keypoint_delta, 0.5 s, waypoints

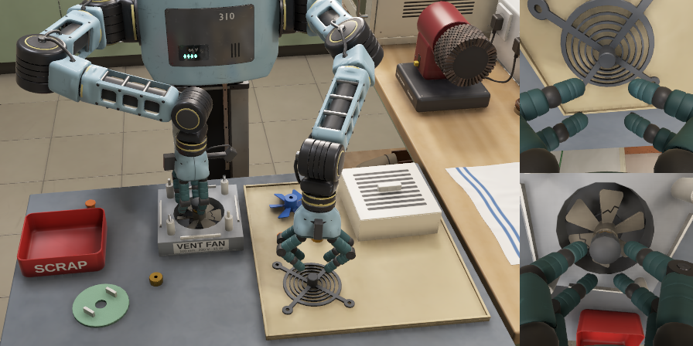R -140 906 1085, -8 100 -2, 28 0 -96, 34, tips 19 -26 131, 19 24 132, -19 15 129, -19 -17 130. L 103 910 900, -2 98 -21, 100 1 -5, 34, tips 19 25 109, 19 -25 110, -19 -25 110, -19 25 109. Base. Camera 977, 0 61 79, 100 0 0

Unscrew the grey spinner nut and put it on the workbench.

R504500509573500503443500543t500498500i500504500m500511501r500490501 L500500500496499501505499500t500501500i500500501m500500501r500501500 B500500500
